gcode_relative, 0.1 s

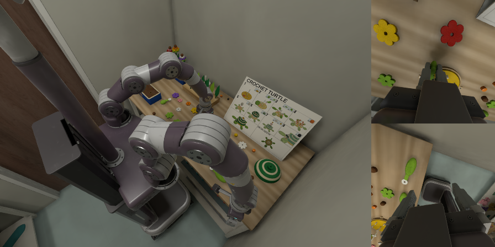R 201 -454 120, 0 -1 -100, -88 -47 0, 94. L 483 2 45, 1 1 -100, 15 -99 -1, 17. Base. Camera -6 -453 876, 37 49 -79, 76 -64 -4

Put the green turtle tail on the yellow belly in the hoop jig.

T2 G91 G1 X4.1 Y-9.0 Z-0.7 A-0.1 B0.1 C-2.1 S0.0
